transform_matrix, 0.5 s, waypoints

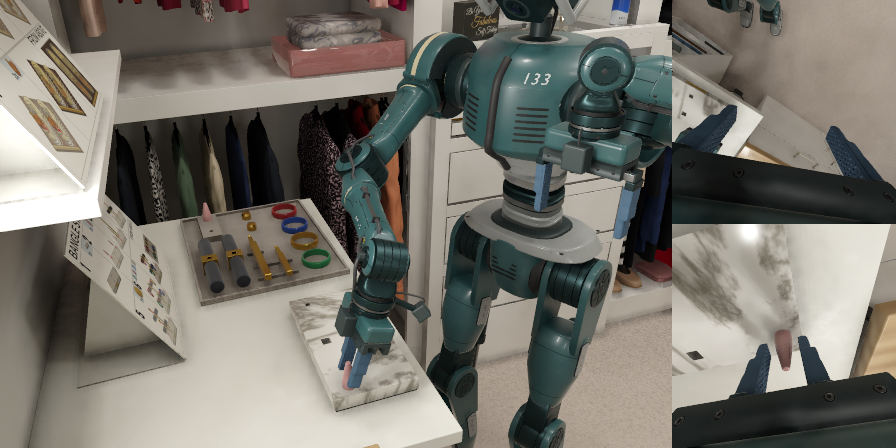R 559 50 57, 28 -10 -95, 37 93 1, 35. L 308 267 335, 0 0 -100, 0 100 0, 110. Base. Camera 1034 617 710, -56 -69 -46, -77 64 -4
right matrix: -0.887 0.367 0.280 0.559 0.352 0.930 -0.105 0.050 -0.299 0.006 -0.954 0.057; gripper: 0.035
left matrix: -1.000 -0.001 0.000 0.308 -0.001 1.000 -0.001 0.267 0.000 -0.001 -1.000 0.335; gripper: 0.110
base: 0.000 0.000 0.000

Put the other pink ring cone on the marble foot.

right matrix: -0.890 0.363 0.276 0.541 0.352 0.932 -0.088 0.013 -0.289 0.018 -0.957 0.127; gripper: 0.040
left matrix: -1.000 -0.002 0.001 0.309 -0.002 1.000 0.000 0.267 -0.001 0.000 -1.000 0.335
